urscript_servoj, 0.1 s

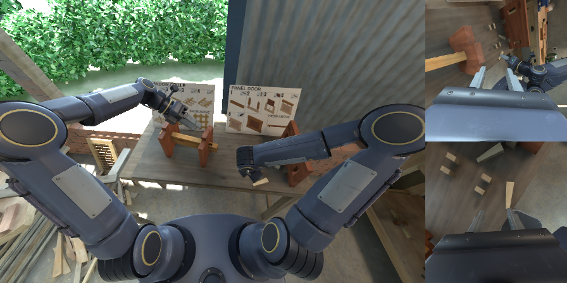R joints 19 32 48 134 105 -67 146, 343 -189 110, 21 -31 -93, -88 -47 -4, 50. L joints 4 27 13 87 24 72 148, 469 60 298, -12 -74 -66, -48 -53 70, 46. Torso joints 562. Base. Camera 49 -2 719, 62 -1 -78, -2 -100 0
servoj([0.3396, 0.5567, 0.8463, 2.3425, 1.8281, -1.1712, 2.5504]) # right
rq_move(139) # right
servoj([0.0759, 0.4649, 0.2332, 1.5187, 0.4262, 1.2593, 2.5868]) # left
rq_move(148) # left
set_torso([0.562])
set_base([0.000, 0.000, 0.0000])

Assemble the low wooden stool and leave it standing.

servoj([0.5339, 0.5372, 0.8488, 2.3567, 1.8569, -1.0458, 2.4817]) # right
servoj([0.0745, 0.5177, 0.2523, 1.4703, 0.4581, 1.3439, 2.5977]) # left
set_base([0.000, 0.000, -0.0001])
